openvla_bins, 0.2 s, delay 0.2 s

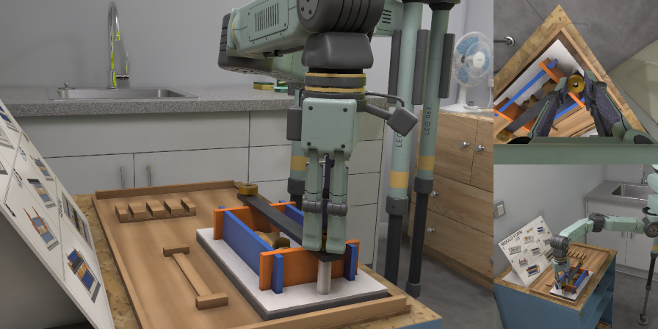R 90 72 571, -2 98 22, -30 20 -93, 27. Base. Camera 1095, 2 -97 -22

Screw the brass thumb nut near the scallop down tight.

128 128 128 127 205 145 39 128 128 128
